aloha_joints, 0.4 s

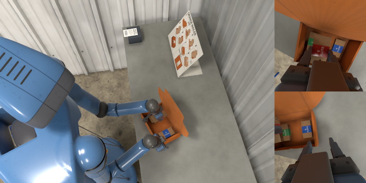R joints -3 -10 124 -2 -90 3, 446 -200 917, 40 0 -91, 0 -100 0, 60. L joints -31 18 90 -7 -98 33, 521 -21 902, 20 2 -98, 6 -100 0, 54. Torso joints 725. Base. Camera 182 -539 2404, 18 44 -88, 87 -49 -6
[-0.546, 0.320, 1.569, -0.121, -1.718, 0.573, 0.57, -0.061, -0.182, 2.173, -0.027, -1.574, 0.052, 0.64, 0.725, 0.000, 0.000, 0.000]

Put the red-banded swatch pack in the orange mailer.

[-0.592, 0.362, 1.502, -0.106, -1.687, 0.530, 0.54, -0.061, -0.182, 2.173, -0.026, -1.574, 0.052, 0.64, 0.725, 0.000, 0.000, 0.000]
